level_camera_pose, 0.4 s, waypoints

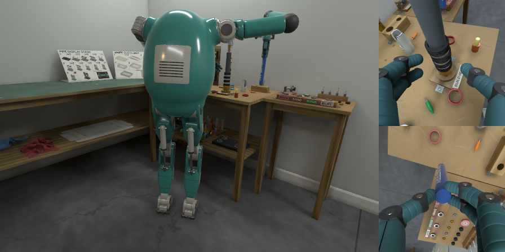R 503 14 1557, 0 100 -1, 35 1 94, 12, tips 0 -16 144, 12 11 145, -12 15 146. L 212 126 1630, 81 57 -14, -30 20 -93, 53, tips 0 36 146, 12 -34 146, -12 -35 147. Base. Camera 1074, 1 32 95, 100 -3 0
R626504639500600499535501594012t500500500i500500500m500500500 L553531658581557486470520407053t500500500i500500500m500500500 B500500500

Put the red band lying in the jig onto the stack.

R626503639500600499535500594000t500533480i500478489m500470484 L549562655579555472455519413054
